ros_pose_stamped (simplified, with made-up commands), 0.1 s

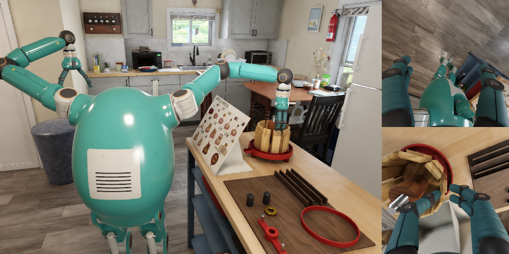R 131 -679 190, -2 -1 -100, -99 10 2, 15, tips 0 -17 145, 12 16 147, -12 15 146. L 323 324 338, 0 0 -100, 64 -77 0, 126, tips 0 75 145, 12 -74 147, -12 -74 147. Base. Camera -942 -246 605, 93 -2 -36, -2 -100 1
right_pose: {position: {x: 0.1308, y: -0.6786, z: 0.1904}, orientation: {x: 0.669, y: -0.743, z: -0.006, w: 0.011}}
right_gripper: {position: 0.0152}
right_thumb: {thumb_x: 0.0000, thumb_y: -0.0169, thumb_z: 0.1450}
right_index: {index_x: 0.0115, index_y: 0.0157, index_z: 0.1467}
right_middle: {middle_x: -0.0115, middle_y: 0.0152, middle_z: 0.1463}
left_pose: {position: {x: 0.3230, y: 0.3237, z: 0.3384}, orientation: {x: 0.940, y: 0.340, z: -0.001, w: 0.002}}
left_gripper: {position: 0.1261}
left_thumb: {thumb_x: 0.0000, thumb_y: 0.0751, thumb_z: 0.1454}
left_index: {index_x: 0.0115, index_y: -0.0740, index_z: 0.1466}
left_middle: {middle_x: -0.0115, middle_y: -0.0740, middle_z: 0.1466}
base: {forward: 0.0000, left: 0.0000, turn_left: 0.000}

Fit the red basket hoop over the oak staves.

right_pose: {position: {x: 0.1007, y: -0.6813, z: 0.1976}, orientation: {x: 0.657, y: -0.753, z: -0.006, w: 0.011}}
right_gripper: {position: 0.0410}
right_thumb: {thumb_x: 0.0000, thumb_y: -0.0325, thumb_z: 0.1450}
right_index: {index_x: 0.0115, index_y: 0.0319, index_z: 0.1467}
right_middle: {middle_x: -0.0115, middle_y: 0.0313, middle_z: 0.1463}
left_pose: {position: {x: 0.3229, y: 0.3236, z: 0.3382}, orientation: {x: 0.940, y: 0.340, z: 0.000, w: 0.002}}
